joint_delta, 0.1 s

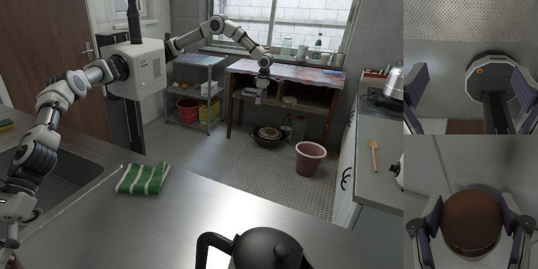R joints 116 59 32 -82 -21 67, 515 -996 133, 30 -84 -46, -94 -34 0, 67. L joints 123 0 68 0 -55 0, 680 248 46, 0 0 -100, 0 -100 0, 96. Torso joints 643. Camera 1020 -1051 582, -41 76 -50, 88 48 1

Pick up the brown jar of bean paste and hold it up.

R524503518470496510490 L500501501500501500500
